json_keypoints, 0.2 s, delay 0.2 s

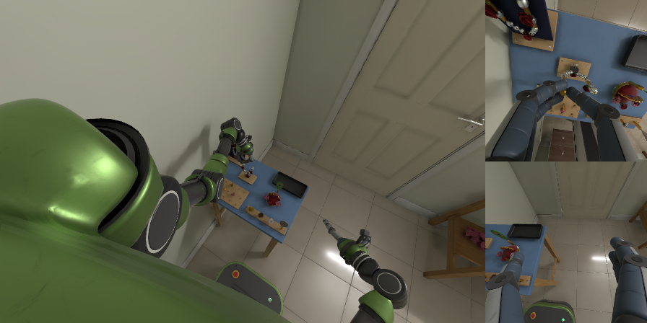R 465 -189 275, 76 11 -64, 14 -99 0, 126, tips 0 -75 146, 12 74 147, -12 74 147. L 596 348 164, 0 1 -100, 10 -99 -1, 0, tips 0 9 145, 12 -6 146, -12 -10 148. Base. Head 32 56. Camera 93 39 1024, 47 30 -83, 54 -84 0
{"right": {"points": [374.2, -201.9, 352.5, 454.6, -116.5, 275.2, 475.7, -261.1, 275.4], "thumb": [0.0, -74.9, 145.6], "index": [11.5, 73.7, 146.7], "middle": [-11.5, 73.7, 146.7]}, "left": {"points": [595.7, 346.9, 284.0, 596.7, 337.6, 163.9, 594.6, 357.4, 164.0], "thumb": [0.0, 8.6, 145.3], "index": [11.5, -6.1, 146.4], "middle": [-11.5, -10.2, 147.7]}, "base": [0.0, 0.0, 0.000], "head": [0.567, 0.972]}

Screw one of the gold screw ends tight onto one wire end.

{"right": {"points": [374.4, -202.0, 352.2, 454.9, -116.5, 275.1, 476.0, -261.1, 275.2], "index": [11.5, 73.6, 146.8], "middle": [-11.5, 73.6, 146.8]}, "left": {"points": [596.6, 347.3, 278.9, 597.5, 337.7, 158.9, 595.3, 358.0, 159.0], "thumb": [0.0, 2.9, 143.1], "index": [11.5, -2.8, 145.2], "middle": [-11.5, -3.9, 145.5]}, "base": [0.0, -0.2, 0.000], "head": [0.566, 0.972]}
